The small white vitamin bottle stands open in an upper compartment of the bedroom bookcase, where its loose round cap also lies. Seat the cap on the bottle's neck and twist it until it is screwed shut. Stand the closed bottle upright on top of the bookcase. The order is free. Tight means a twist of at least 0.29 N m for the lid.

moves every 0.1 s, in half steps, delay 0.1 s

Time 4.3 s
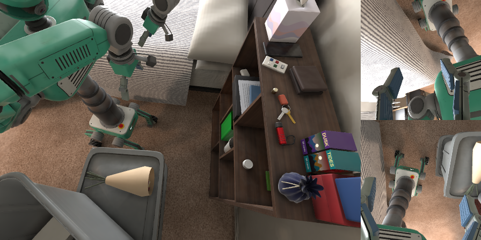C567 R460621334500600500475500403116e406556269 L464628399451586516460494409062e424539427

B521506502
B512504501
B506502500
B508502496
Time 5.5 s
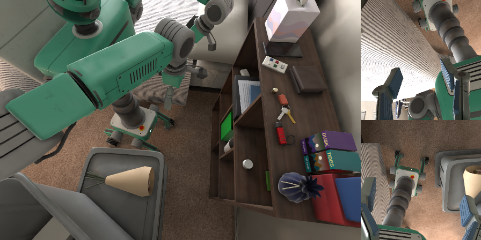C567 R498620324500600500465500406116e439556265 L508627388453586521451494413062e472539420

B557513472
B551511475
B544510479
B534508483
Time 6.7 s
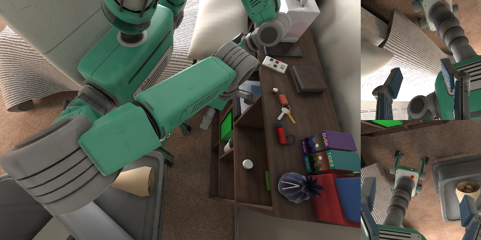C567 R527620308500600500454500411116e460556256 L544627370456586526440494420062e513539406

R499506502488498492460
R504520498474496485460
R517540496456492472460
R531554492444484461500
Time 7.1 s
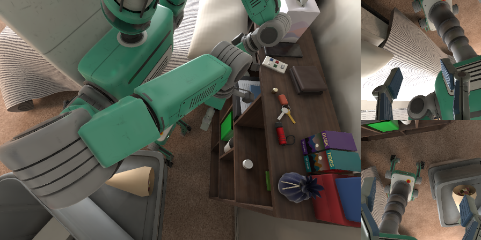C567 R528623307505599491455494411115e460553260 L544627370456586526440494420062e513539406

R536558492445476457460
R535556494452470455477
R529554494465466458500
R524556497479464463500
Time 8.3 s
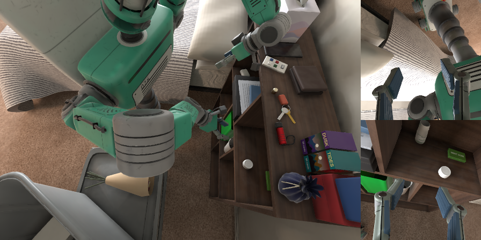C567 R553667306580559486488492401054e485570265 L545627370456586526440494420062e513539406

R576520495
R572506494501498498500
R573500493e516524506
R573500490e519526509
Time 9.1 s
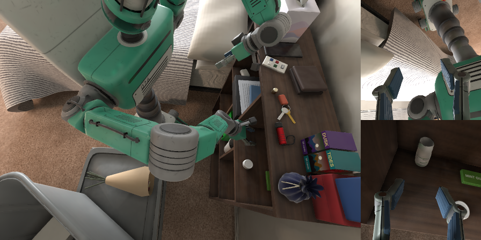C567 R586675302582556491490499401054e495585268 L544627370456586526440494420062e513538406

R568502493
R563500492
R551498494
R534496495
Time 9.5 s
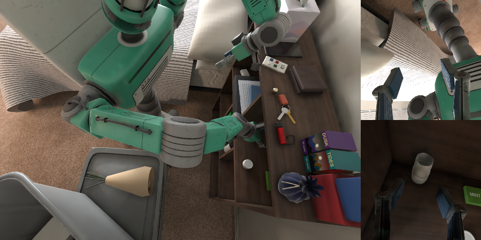C567 R602676301582556491490499400054e500590275 L545627370456586526440494420062e513538406

R515496498
hold
R498496499
hold
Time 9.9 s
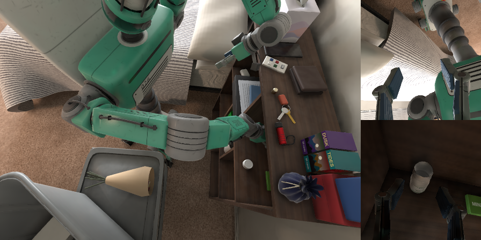C567 R607676300582556491490499401054e502591277 L545627370456586526440494420062e513538406

hold
hold
R496496499
R496494499
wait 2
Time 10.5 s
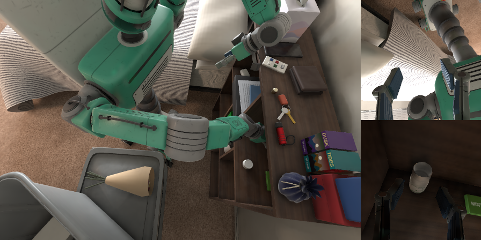C567 R606675300582556491490499401054e502591277 L545627370456586526440494420062e513538406

hold
R517506499501500498500
R535514496e518540513
R541518496502502501500e520542523
R539510495
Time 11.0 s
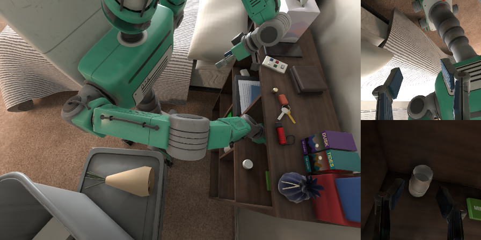C567 R611677300583556492490500401054e504595278 L544627370456586526440494420062e513539406

R534502498
R527500497501500498460
R515498498500500497460
R503498500498500499460
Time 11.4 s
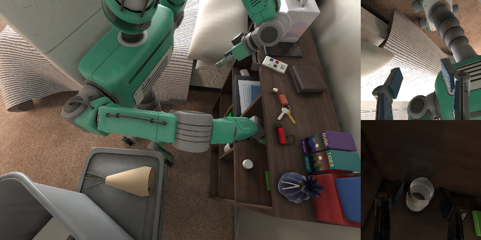C567 R619680299582556491489501401054e507600284 L545627371456586526440494420062e513539406

R497496500500500500460
R496496499500500500462
hold
R493496499
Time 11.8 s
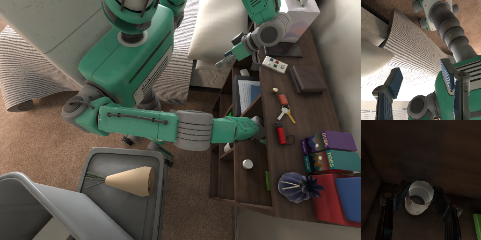C567 R620680299582556491489500401037e507601284 L545627371456586526440494420062e513539406

R475492502
R455486503
R434488506
R415492508
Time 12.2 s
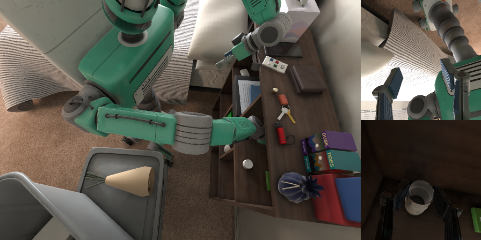C567 R615679299583556491489500401037e505598281 L545628371456586526440494420062e513539406

R407494509
R408496507e473478452
R421496508
R438498507 L498500496
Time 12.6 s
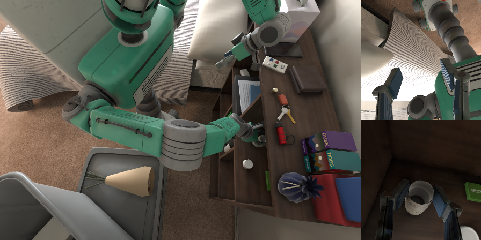C567 R596678301583556491489500401037e499590270 L545627371456586526440494420062e513539406

R462506504 L500510482497500495500
R483512501500500500525 L503522460492498488500
R494508500 L506534439489498482500e511512475
R494500500 L508544424486498477500e517514475
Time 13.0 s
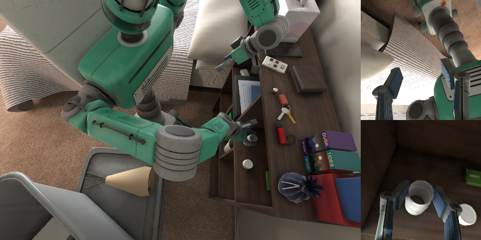C567 R587679302583556491489500401037e497589267 L545630366460589523441494420062e513539404

R478490504 L509552417484498473500e521518473
R462484504 L508548419483498474500e524520476
R470488503 L502528449488498484500e541516502
R489494501 L499508483e563512531
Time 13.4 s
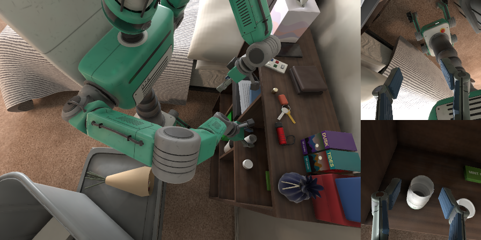C567 R583678303583556491489500401062e495587266 L547641349476596513441496420062e516543398

L500498500498500499500e575516548
Le578524547
Le575530545
Le575536542
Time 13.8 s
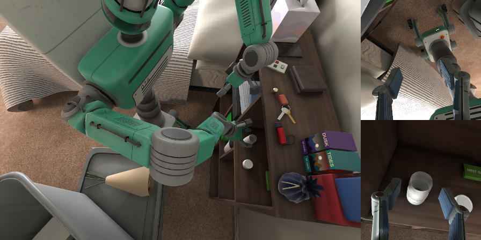C567 R582678302583556491489500401062e495587265 L547642346479597512441497419062e530546407

Le575542539
Le573548535
R499498502 Le569554531
Le567560527
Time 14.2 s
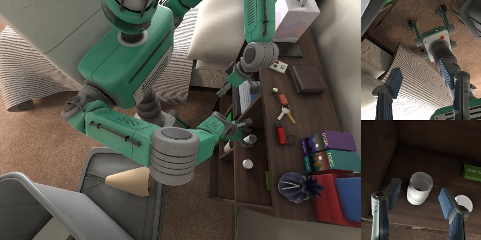C567 R582678303583556491489500401062e495587265 L547642346479597511441496419062e546554416

Le565566523
Le561570519
Le556574515
R496496499500500500508 L498500499498500499500e552576508
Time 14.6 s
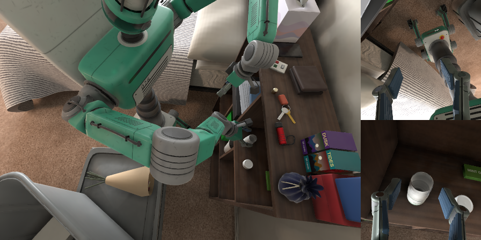C567 R582678303583556491489500401062e495587265 L548642346479597511441496419062e559567422

R471490488501500498500 L502518470494500489500e530554481
R439482473501500496500 L506540433489498479500e505524446
R423478448499500492500 L504550408484498475500e493510427
R427482428498500490500 L505552403484498473500e487506424
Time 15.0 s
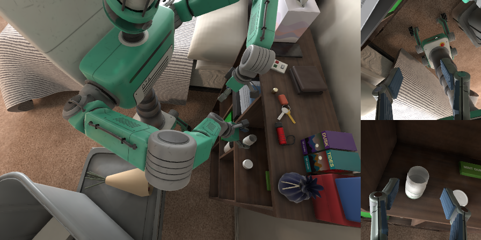C567 R576676300583555491489501401070e491585261 L549647340486599507441497419062e566578418

R434488421499500489500 L508554406483498471500e483510426
R435488419499500489500 L508552409481498473500e478512425
R438488419498500487500 L510552410481498473500e474512424
R444488416498500487500 L510552410481498470500e469516420
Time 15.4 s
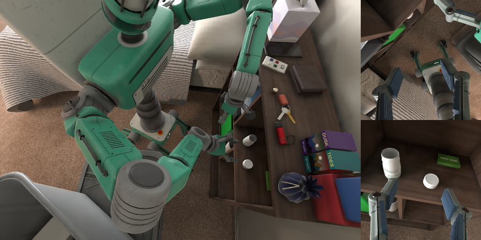C567 R561674284587548491489501401070e477585244 L551659319506600495442499418062e562580402

R449492413499500486500 L514552414481498473500e470522423
R453492411498500485500 L519550418484498475500e471530427
R459492419498500487500 L525546432487498481500
R466492430498500487500 L531542447491500486500
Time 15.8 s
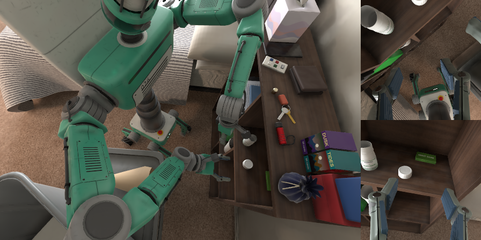C567 R549672264592538491490501401070e458590228 L554671299525595483444500417062e555585385

R476494449498500490500 L540536461494500492500e497548468
R484496464498500493500 L546534466495500496500e507560477
R492494482 L551536470e504560477
L549534471e498556475
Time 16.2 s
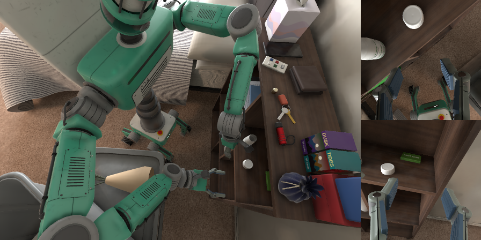C567 R543671251595531490490500401070e443595221 L562680289531593480444500417062e554595377

L541528478
L530518484
L515508492
L506500500
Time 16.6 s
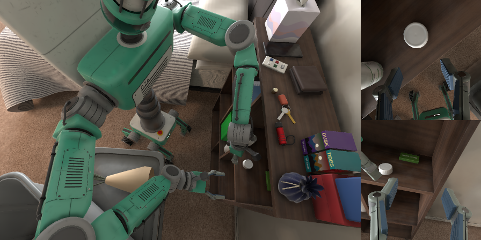C567 R543671250595531490490500401070e442595220 L571687283531593479444500417062e554604373

hold
hold
hold
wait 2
R500496506
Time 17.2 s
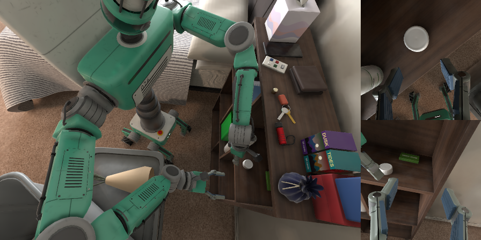C567 R543671250595531490490500401070e442595220 L572688282531593479444500417062e554605373

hold
hold
hold
L515502492
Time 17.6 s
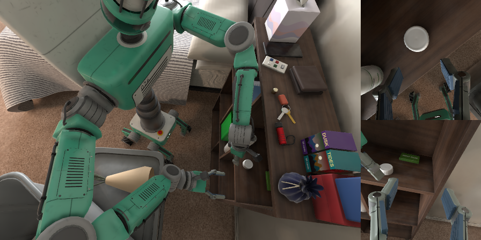C567 R543671251595531490490500401070e443595220 L572688282531593479444500417062e554605373

L530510481
L537516476
L535516475
L530512481
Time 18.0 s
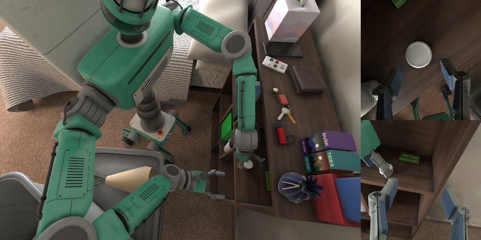C567 R543671251595531490490500401070e443595220 L579691278531593479444500417062e552610370

L521508489498500499460
L511504496498500499460
L502500501498500499460
hold
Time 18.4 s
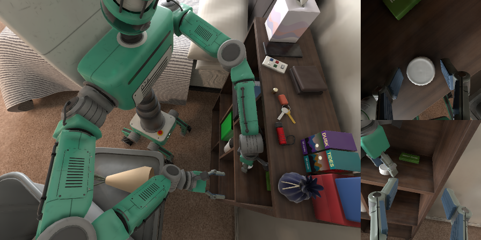C567 R543671251595531490490500401070e443595220 L583693275531593479444500417062e549616366

L499494504500500500500
L500496503500500500460
L496494505500500500490
L487486512500500500490e506496508
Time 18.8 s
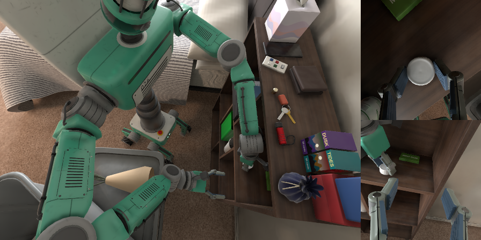C567 R543671251595531490490500401070e443595220 L583693275531593479444500417043e549616366

L474476520500500500490
L457476531
L440480543
L427482553e512446526
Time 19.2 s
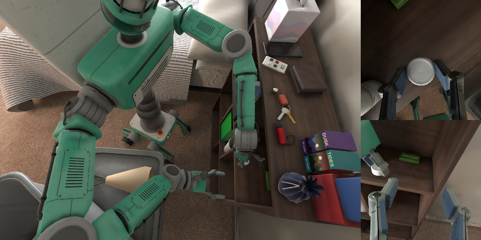C567 R543671251595531490490500401070e443595220 L576689280532592479444500417043e552610370

L420480558502498501500e507450525
L420472558502492501500e500448521
R500496506 L422464559502486501500e491444516
R503500527500498497500 L426456560502482501500e485442514
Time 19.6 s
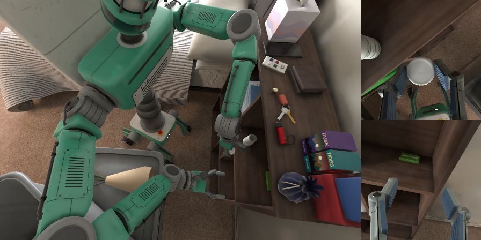C567 R543671251595531490490500401070e443595220 L559684291532592480447500415043e554596377

R506504551500496494500 L429452560502478501500e482444514
R512506574501494490500 L430450558502478501500e481446513
R514510593499492489500 L432448560502476501500e478448513
R515512604498490487500 L439444563502470501500e475448516
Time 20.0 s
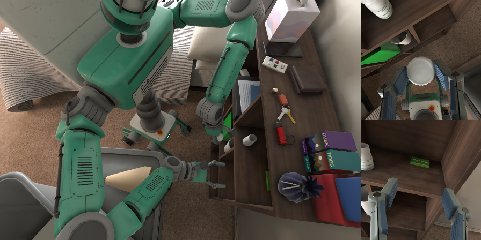C567 R545673263596526494493501400070e450598222 L543674304535592485461500408043e550582381

R515512610499490486500 L450438568502462501500e477448520
R517510611499490486500e582554535 L469432571502450501500e481450528
R519512605501490487500 L485430575502442501500e484452534
R530516593499490489500 L492428576502436501500e484454539
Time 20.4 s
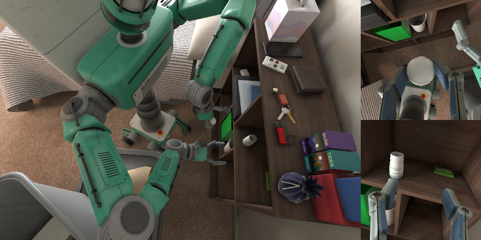C567 R549676286599516501501500400070e469608229 L535661319538593496492499400043e546569387

R543516575498492490500 L496426574500436500500e486456543
R557518547500494494500 L499432571502440501500e487462542
R565518526 L497438564502444501500e488466540
R570518511 L496450550503456500500e492476530
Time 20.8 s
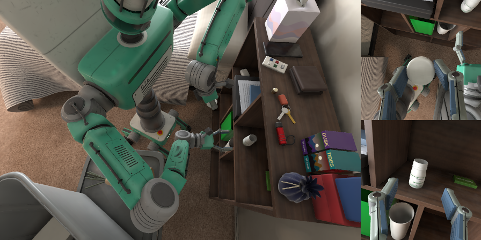C567 R560680300599510506506500400070e483617238 L534646334535593513537499407043e542559397

R567516506500500500500 L498464536503470500500
R554512502 L498480517502484501500
R537508500 L498492506500494500500
R518502497
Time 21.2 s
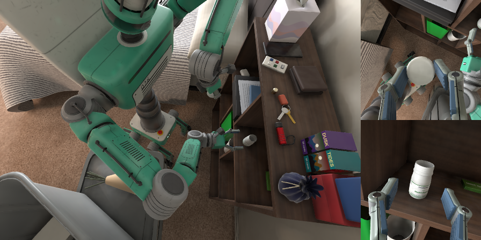C567 R573685302599510506506500400070e489620245 L534640340531593520554500416043e541554403

R504498498
hold
hold
R514502502
R531508504
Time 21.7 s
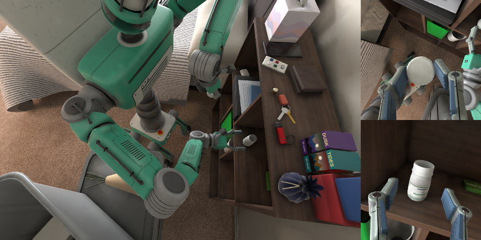C567 R575685301599510506506500400070e490620246 L534640340532593520554500416043e540554403

R543514506
R546514506
R543510506
R536504505
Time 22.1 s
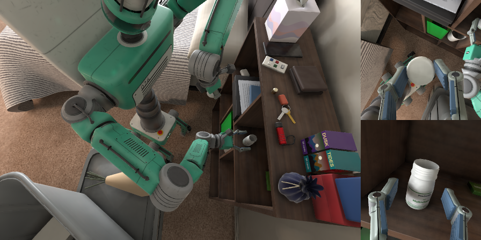C567 R584688302599510506506500400070e494623250 L534640340532593520554500416043e540554403

R530502505
R523500504500500500460
R511498502500500500460
R502498501500500500460
